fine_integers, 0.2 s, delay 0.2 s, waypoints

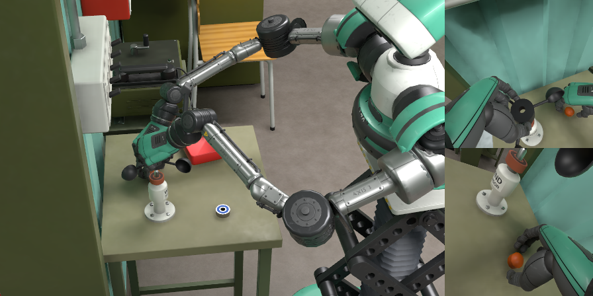R 591 -256 19, -1 0 -100, 72 69 -1, 42, tips 15 19 124, 24 75 125, 6 75 125, -10 40 66, -22 39 60. L 587 -102 184, -1 -41 -91, -100 1 1, 26, tips 16 -19 124, 14 -75 125, 6 -44 62, -10 -42 56, -22 -42 51. Base. Camera 588 1137 1176, -10 -78 -62, -99 14 0
59097,-25622,1934,-12247,-28869,97,4161,1511,1875,12410,2368,7530,12476,637,7542,12498,-995,3997,6586,-2162,3894,5983,58681,-10192,18356,19705,-19913,4185,2577,1610,-1916,12408,1444,-7550,12540,611,-4436,6240,-997,-4154,5584,-2172,-4152,5060,0,0,0

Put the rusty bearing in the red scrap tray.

59077,-22894,7040,-13637,-29772,-1107,5352,1503,1198,12409,2370,8147,12476,639,8119,12499,-997,4003,6590,-2143,3887,5988,56460,-5082,20261,19599,-19994,4146,1057,1856,-5411,11310,1971,-4135,11426,610,-4424,6237,-1054,-4256,5603,-2134,-4140,5072,-13,-6,-5
